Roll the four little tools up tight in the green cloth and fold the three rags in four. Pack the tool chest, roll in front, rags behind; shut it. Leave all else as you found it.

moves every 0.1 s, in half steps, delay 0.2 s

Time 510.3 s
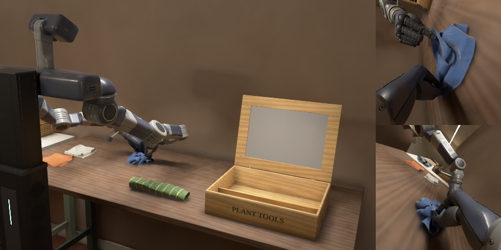C514 R445663737462591519419458541000t515538626i517552626m506545563r490543556l478542551e461611651 L431672770521588543408503540000t514460626i516445626m506457574r490460566l478461559e342614711

Lt503477491i504524490
L497502497t503476492m500500497r500500497l501499497
Lm500500497r500500497
L498502496m500500497l500500498
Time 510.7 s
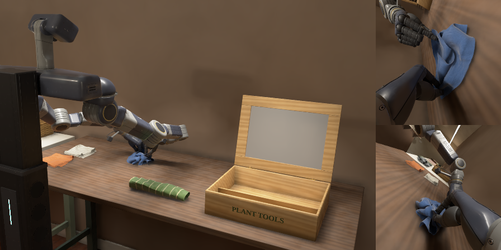C514 R445663737462591519419458541000t515538626i517552626m506545563r490543556l478542551e461611651 L431673770521588543408503540000t514460626i516447626m506457571r490460564l479461558e342614711

Lm500500497r500500497l500500498
L501502496m500500497r500500497l500500498
Lm500500497l500499498
Lm500500497r500499497l500499498
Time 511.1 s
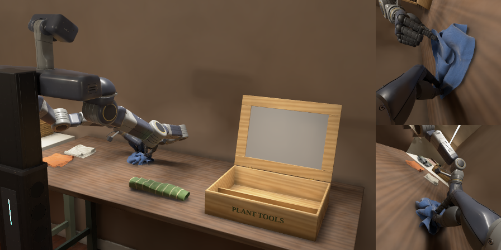C514 R445663737462591519419458541000t515538626i517552626m506545563r490543556l478542551e461611651 L431673770521588543408503540000t514459626i516446626m506456567r490460560l479460555e342614711

L500502494l500499498
L501502493m500499498l500499498
Lr499499499
L500502494
Lr499498499
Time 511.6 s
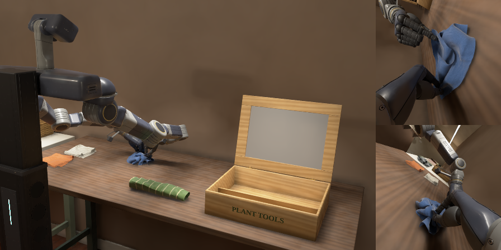C514 R445663737462591519419458541000t515538626i517552626m506545563r490543556l478542551e461611651 L432673770521588543408503540000t514459626i516446626m506456564r491459557l478459552e342614711

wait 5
R498494496 L497496494
R500490494 L497492494
R501484496 L493484496t503480493i504521492
R500480494 L491476495t502486495i503516494m500499499
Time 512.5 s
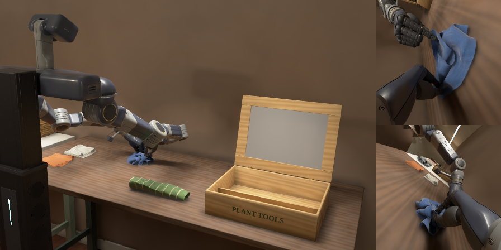C514 R445663737462591519419458541000t515538626i517552626m506545563r490543556l478542551e461611650 L432673770521588543408502540000t514459626i516446626m506455563r490457556l478458551e342614711

R501478493 L491472495t502488496i502514495e486488509
R501478493 L493472496t502487496m501500500
R503476494 L491470497m500501501
R503478494 L491472495r500500501
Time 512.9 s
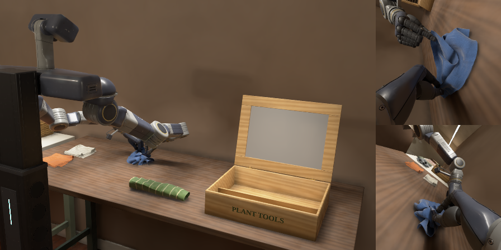C514 R446659736462591519419458541000t515538626i517552626m506545563r490543556l478542551e463611648 L431669769521588542408502540000t514461626i517448626m506455562r490457556l478458551e338613712

R503478494 L491474495
R500480494 L493478496
R500486494 L494484497
R500490497 L496488496
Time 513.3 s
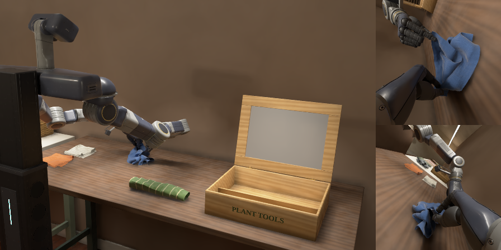C514 R447655736462591519419458541000t515538626i517552626m506545563r490543556l478542551e465611647 L429663769521588542408503540000t514461626i516448626m506456563r490457556l478458551e335612713

R500494497
hold
hold
R498492496 L496490496
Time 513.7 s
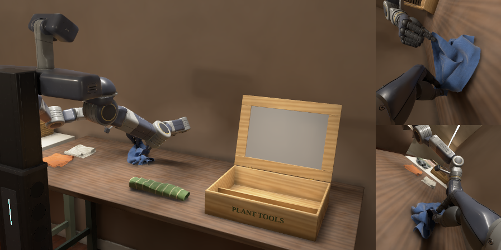C514 R447653736462591519419458541000t515538626i517552626m506545563r490543556l478542551e465610646 L428661769521588542408503540000t514461626i516448626m506456563r490457557l478458551e333611714

R497482494504502498500 L491480492500502497500
R498472493506502497500 L485470489498502496500
R497466492506500497500 L483464486498502496500
R498462493508500497500 L481460488498502496500
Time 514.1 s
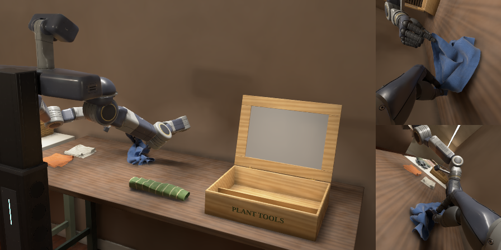C514 R447651735463591521419458541000t515538626i517552626m506545563r490543556l478542551e466611645 L427658768522588542409504540000t514461626i516448626m506456563r490457557l478458551e332611714

R498460493508502497500 L481458488498502496500
R498458493508502497500e516498482 L480456487497502494500e473492505
R500458492510502495500 L481456485497502494500
R500458492510500495500 L480456487498502496500
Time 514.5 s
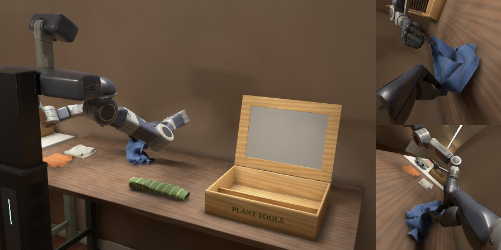C514 R447642734466590526418458539000t515538626i517552626m506545563r490543556l478542551e469612641 L424649766526588541409507542000t514461626i516448626m506456563r490457557l478458551e326611714

R498458493508500497500 L481454485497502494500
R498458493508502497500 L480456487497502494500
R498458493508502497500 L480456487497502494500
R500460492508500497500 L481456485498502496500
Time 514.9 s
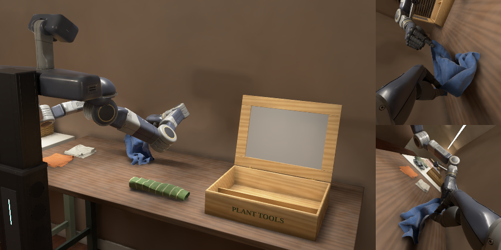C514 R448633733469589532417458537000t515538626i517552626m506545563r490543556l478542551e472612637 L420640763530587538410512543000t514461626i516448626m506456563r490457557l478458551e320610715

R497460492508500497500 L481456485498502496500e480488503
R494460489507502496500 L481458485497502494500
R493462488507502496500e511494485 L478458485497502494500
R488464486508502497500e511496485 L477460484498502496500
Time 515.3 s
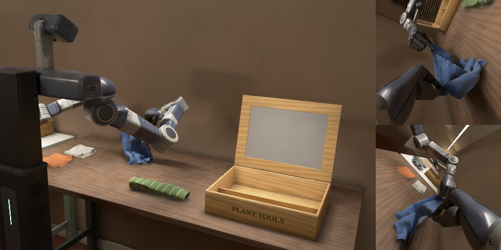C514 R448626733471588537416458535000t515538626i517552626m506545563r490543556l478542551e474612635 L416632760533587537411515544000t514461626i516448626m506456563r490457557l478458551e315609715

R488464483508504497500 L477460481498502496500
R484466482507506496500 L477462478497500494500
R482468481506506497500 L477464475
R479468478507506498500 L474466475498498496500
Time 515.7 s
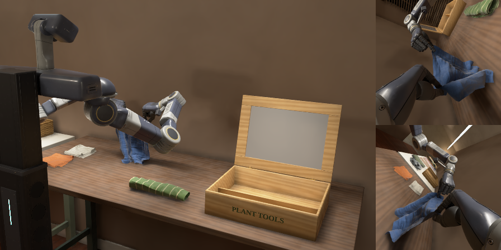C514 R446618730475587543416458534000t515538626i517552626m506545563r490543556l478542551e476611631 L412623757537586535413519545000t514461626i516448626m506456563r490457557l478458551e310608715

R479468478507506498500 L474466475500498494500
R478470477507506496500 L474468473498500496500
R479472478507506496500 L474470473498500496500e474498492
R478472477507506498500 L474470473498498496500
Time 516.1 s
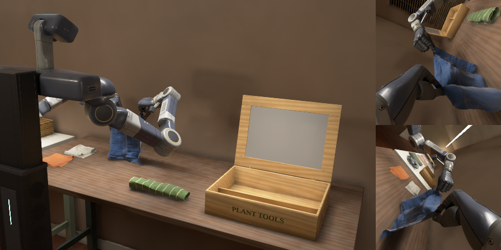C514 R441610726480585549417459537000t515538625i517552626m506545563r490543556l478542551e477613627 L406615752540585535413523543000t514461626i516448626m506456563r490457557l478458551e305609713

R478472477507506498500 L472468471497498494500
R478476474506506497500e508498483 L472468471
R479478472506506497500 L474470473498498496500
R479482470506506497500 L474472473498498496500
